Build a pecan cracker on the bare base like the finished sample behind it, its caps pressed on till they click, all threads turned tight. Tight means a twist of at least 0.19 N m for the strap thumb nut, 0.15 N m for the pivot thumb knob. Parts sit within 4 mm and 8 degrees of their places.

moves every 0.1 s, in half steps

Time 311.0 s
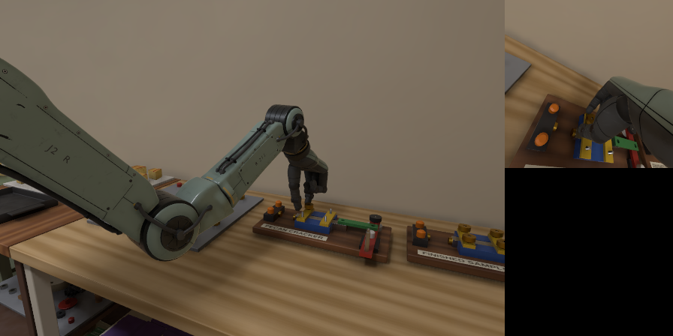C515 R535577445501600500567499574016t520533649i521583651m508553589r487548579e462558366

R561502475t499499500
R535500519
R493498554
R455500548
R437500523
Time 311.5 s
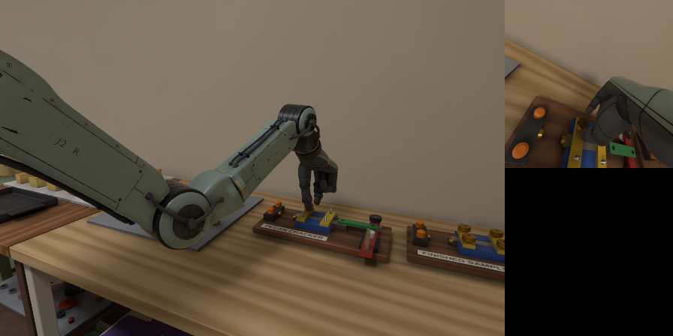C515 R540577448500600499567501574022t513526649i521580650m508552589r487548579e465554369

R464500483t508508500
R504500449t503503500
R544500453t500501500
R560502477
R535500519t499499500
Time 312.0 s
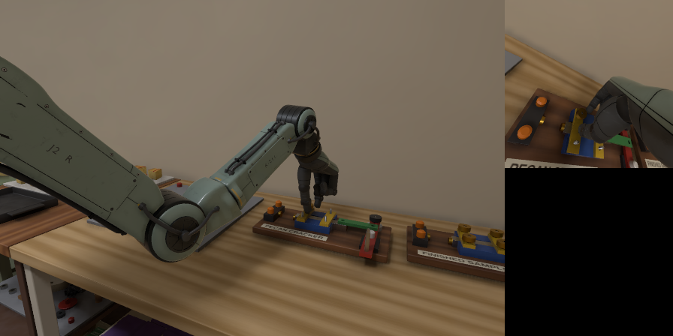C515 R542577442500600500567500574015t520533649i521581650m508552589r487548579e466556366

R495498553
R456500547
R437500523
R463500484t508508499
R504500449t502503499
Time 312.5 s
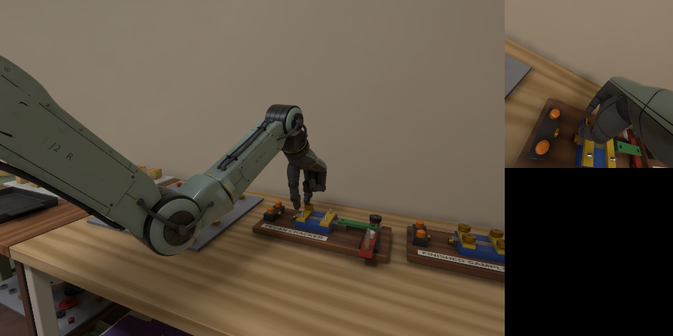C515 R535577449500600500567500574017t519531649i521580650m508552589r487548579e462557368

R544500450t500501500
R560502477
R535502519
R496498551
R465498541
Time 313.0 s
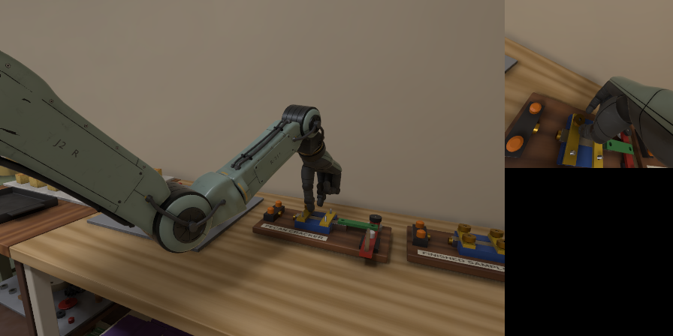C515 R543577446500600499568501574018t516530649i521580650m508552589r487548579e467553369

R450498516
R463500504t508507499
hold
Rt500501500
Rt499499500
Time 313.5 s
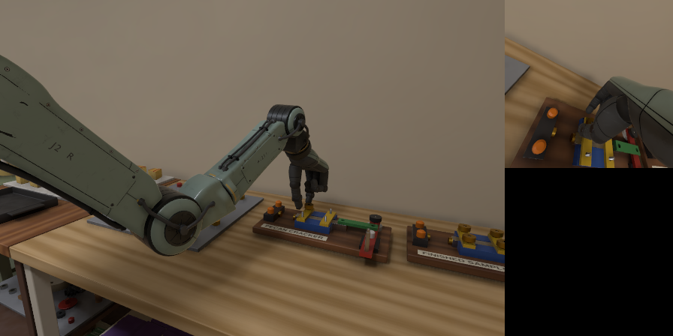C515 R536577448500600500568500574014t521533648i521580650m508552589r487548579e463556369

R500500494
R499500477
R506500459
R534498463
R554500480
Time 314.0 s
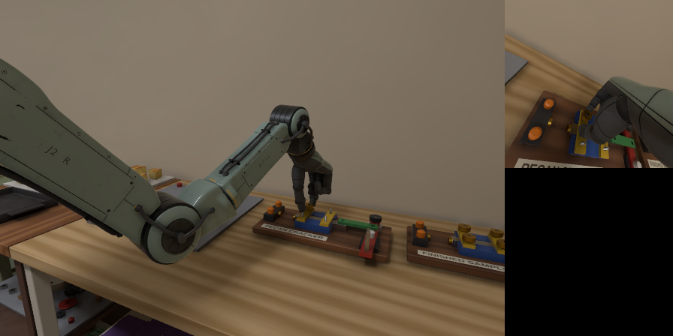C515 R539577443501600500567500574017t520532648i520584651m508553589r487548579e464557366

R533500520i500495499
R495500553i500499500
R455500548
R437500523t504503500
R463500484t507508500
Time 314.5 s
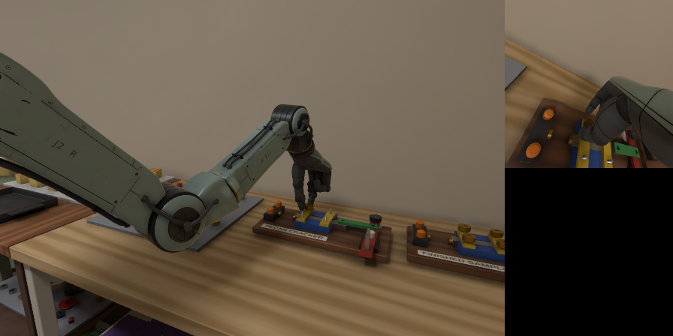C515 R536577449500600500567500574018t518530649i521580650m508552589r487548579e463555369

R504500449t502503500
R544500453
R560502477t499499500
R535500519i499495499
R495498553i500499500
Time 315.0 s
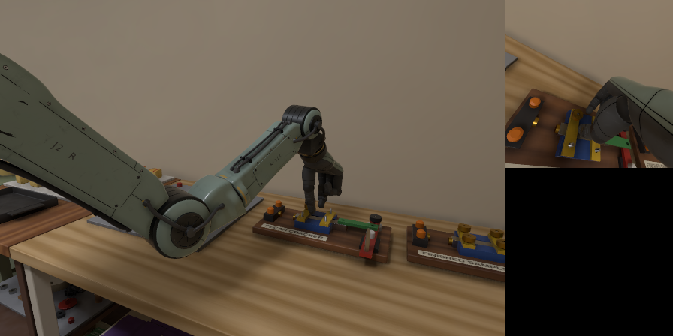C515 R544577443500600500567500574015t519532649i520580650m508553589r487548579e467554367

R455500548
R437500523t505503500
R464500483t508508500
R504500449t502503500
R542500452
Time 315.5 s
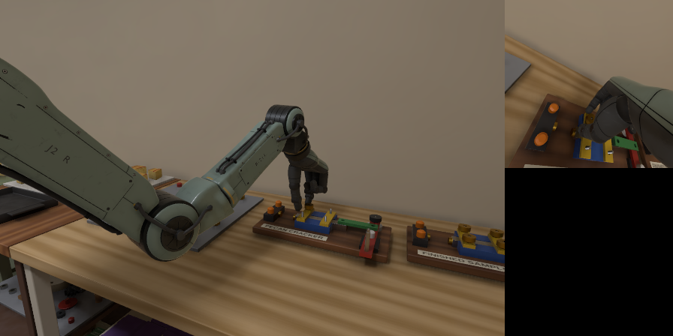C515 R536577445501600500567499574016t520533649i521583651m508553589r487548579e462558366

R560502477i499497499
R535502519i499495499
R495498553
R455498548t500499500
R437498523
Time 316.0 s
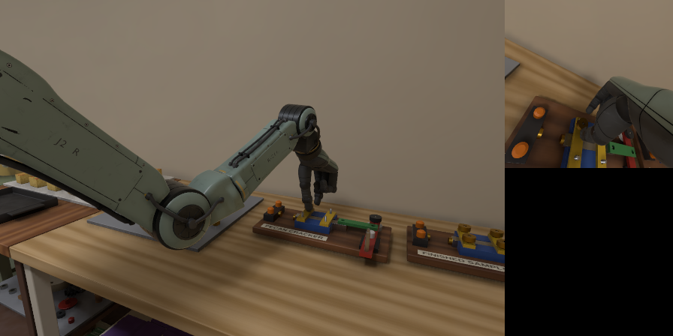C515 R540577448500600499567501574022t514526649i520580650m508552589r487548579e465554369

R463500484t507507499i500501500
R504502449i500501500
R544502453t500501500
R561502478i499497499
R535500519i500495499
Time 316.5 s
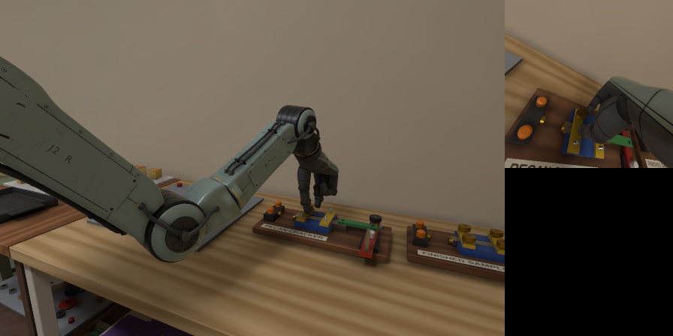C515 R542577442500600500567500574016t520532649i520582650m508552589r487548579e466556366

R495498553
R456500547i500499500
R437498523
R460500484t511507499
R503500450t503503499
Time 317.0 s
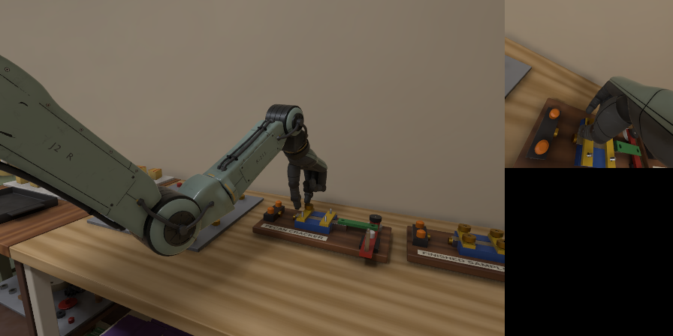C515 R535577448501600500567500574016t520532649i520580650m508552589r487548579e462557368

R542500452
R560502477t499499501
R536502517i500495499
R495498553i500499500
R455500548
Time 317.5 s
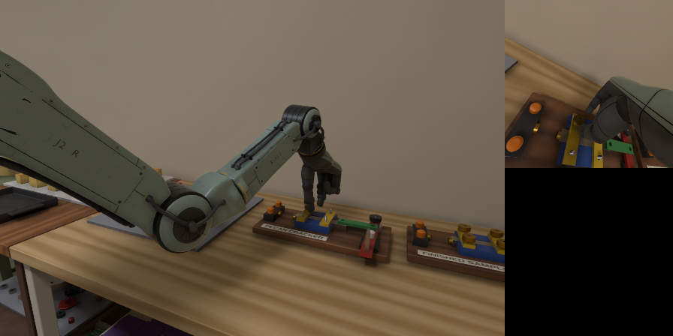C515 R543577446500600499568501574019t516529649i520580650m508552589r487548579e467553369

R437500523t504504499
R463500484t508508499
R504500449t502503499
R544500453t500501500
R560502477t499499500
